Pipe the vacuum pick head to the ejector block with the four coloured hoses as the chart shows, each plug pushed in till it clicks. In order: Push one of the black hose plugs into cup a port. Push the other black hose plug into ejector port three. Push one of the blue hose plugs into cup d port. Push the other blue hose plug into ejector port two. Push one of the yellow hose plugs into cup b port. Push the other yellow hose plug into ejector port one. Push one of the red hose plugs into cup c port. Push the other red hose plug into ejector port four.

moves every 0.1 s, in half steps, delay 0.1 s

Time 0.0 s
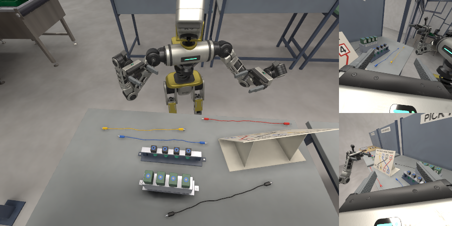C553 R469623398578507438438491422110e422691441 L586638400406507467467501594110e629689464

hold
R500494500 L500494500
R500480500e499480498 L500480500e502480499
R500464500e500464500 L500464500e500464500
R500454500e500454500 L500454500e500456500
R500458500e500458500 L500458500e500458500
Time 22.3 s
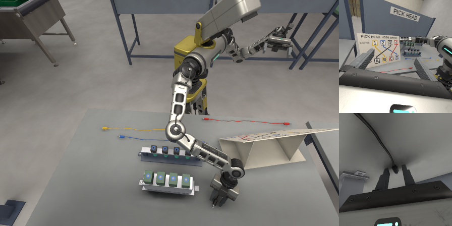C553 R544709276471584455584500446035e499647337 L641627444457507410410501544110e627678520

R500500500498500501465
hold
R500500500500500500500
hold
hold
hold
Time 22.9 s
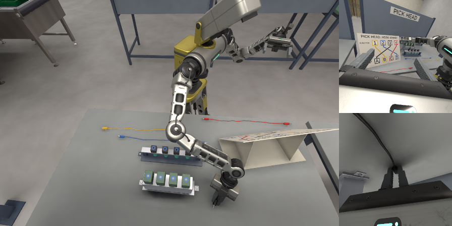C553 R544709276470584455584500446015e499647337 L641627444457507410410501544110e627678520

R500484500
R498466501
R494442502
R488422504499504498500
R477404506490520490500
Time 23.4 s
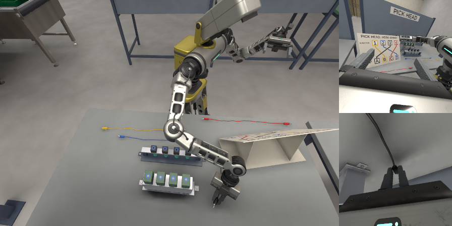C553 R543697277471584455583499445016e496642336 L641627444456507410410501544110e627678520

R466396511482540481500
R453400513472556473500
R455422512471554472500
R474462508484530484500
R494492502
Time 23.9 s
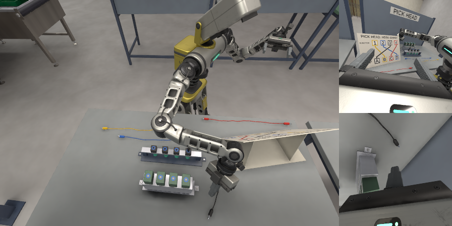C553 R533676280469581450554472421000e485635338 L641626445456507410410501544110e627678520

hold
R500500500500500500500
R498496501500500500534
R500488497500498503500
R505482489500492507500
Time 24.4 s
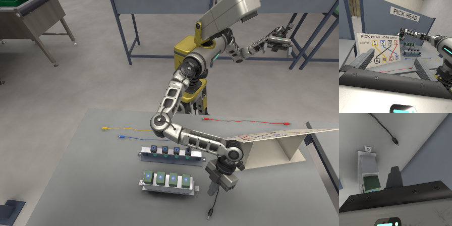C553 R533674279468580450555472421000e486635338 L641626444456507410410501544110e627678520

R511490478504480519500
R515508465506468530500
R519540457507464534500
R519564460507466534500
R512574472504474527500
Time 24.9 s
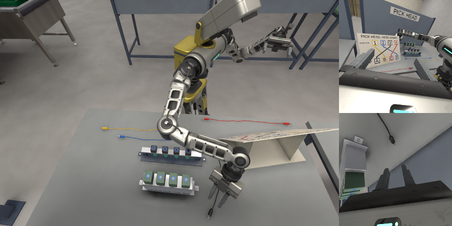C553 R537680271463575445578493438034e494639336 L641627444457507410410501544110e627678520

R507570483501484516500
R503560490501492509500
R502546496
R502534499
R500522500
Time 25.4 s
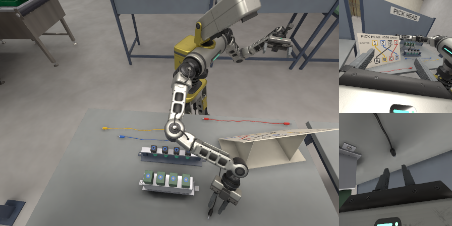C553 R538695268461572443583500444034e499644336 L641627444457507410410501544110e627678520

R500514500
R500508500
hold
hold
R500500500
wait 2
R499512498
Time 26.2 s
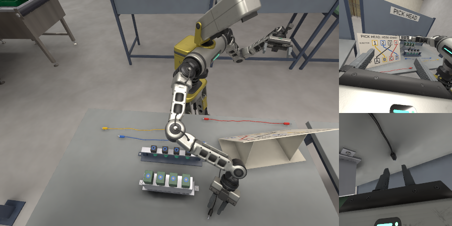C553 R538697268461572443583500444034e499644336 L641627444457507410410501544110e627678520

R497524495
R496536491500498500500
R496542491
R494538492500498500500
R497526495
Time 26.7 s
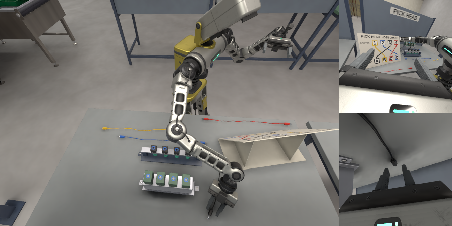C553 R537705266461572443583500444034e500647337 L641627444457507410410501544110e627678520

R498516497
R499510498
hold
hold
R500498500500500500466
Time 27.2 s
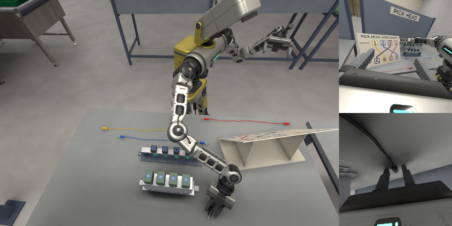C553 R537708266462572442583500445034e501648337 L641627444457507410410501544110e627678520

hold
hold
hold
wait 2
R500486500
R498468501
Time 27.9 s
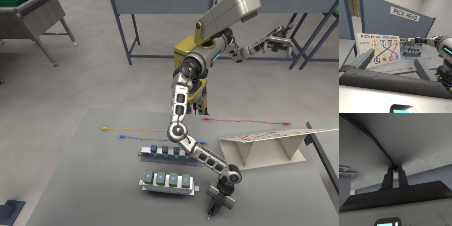C553 R537708266462572442583500445015e501648337 L641627444457507410410501544110e627678520

R495442503
R489422505499502498500
R480404509491516487500
R470398516483532473500
R462400522475548461500
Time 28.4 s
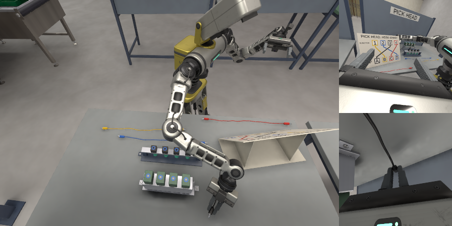C553 R534689267462572442579492439015e491639337 L641627444456507410410501544110e627678520

R454410525470558453500
R448424527466562448500
R445434529465566446500
R446444531464568445500
R446452531463568443500
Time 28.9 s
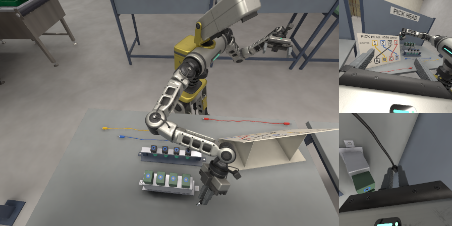C553 R521667275463572441523445419015e476629342 L641626444456507410410501544110e627678520

R443460530461568442500
R441464531463570440500
R441472531463570440500
R443478530463570440500
R443482530462570439500e451468552
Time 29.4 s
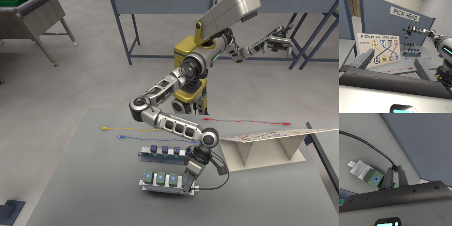C553 R505657283463570439444431454015e461617353 L641627444456507410410501544110e627678520

R442486533462570439500e453474555
R442494533464568438500e455480558
R443500530465568439500e456484560
R449508528465562444500e465492554
R457514525471554452500e472502544
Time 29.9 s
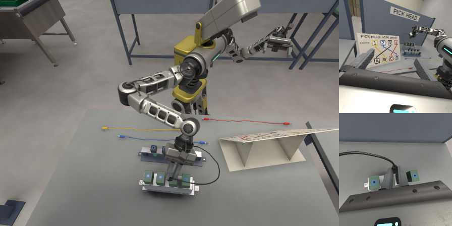C553 R490655291464570438407473523015e450612368 L641627444456507410410501544110e627678520

R465518520479540463500
R473522514484528474500
R482524510491514487500
R489522505
R494516502
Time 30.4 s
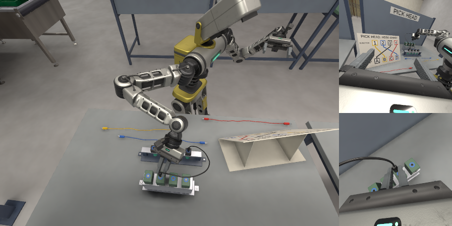C553 R483661296465569437413502550015e446612375 L641627444456507410410501544110e626678520

R500510500
R500506500
hold
hold
hold
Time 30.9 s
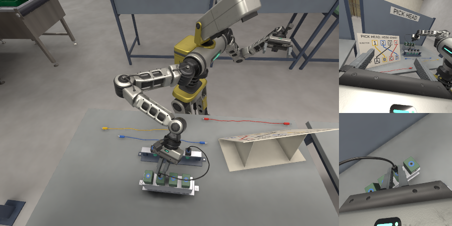C553 R482663296465569437413501550015e446612375 L641627444456507410410501544110e626678520

hold
hold
hold
hold
R501510502
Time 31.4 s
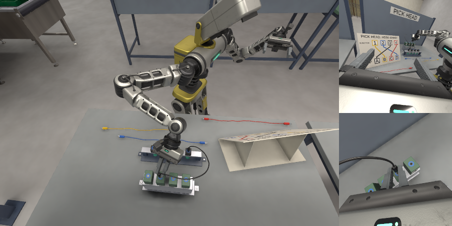C553 R482663296465569437413501550015e446612375 L641627444457507410410501544110e626678520

R502518503500500497500
R502520503
R500516500
R500518500
R500522500
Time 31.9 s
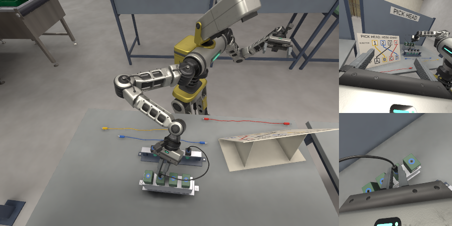C553 R482667296465569437413502550015e446612375 L641626445456507410410501544110e626678520

R502528499500500500500
R502534499
R502536499
R502540499
R502534499
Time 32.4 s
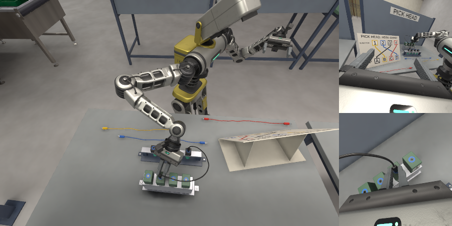C553 R482670296464567435414503550015e447613373 L641627445456507410410501544110e626678520

R502536499
hold
hold
hold
R502522499
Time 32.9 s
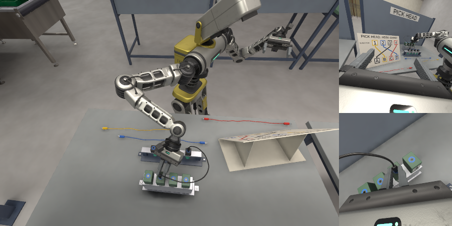C553 R482670296464566434414503550015e447613373 L641627445456507410410501544110e626678520

R502510499
R502502499
R502498499
R502496499
hold
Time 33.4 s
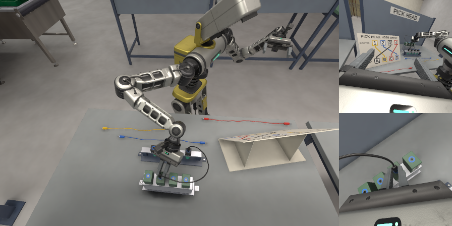C553 R482670296465569437414502550015e447612374 L641626444456507410410501544110e627678520

hold
R503498500500500500520
R503500500
R503494505
R504488509
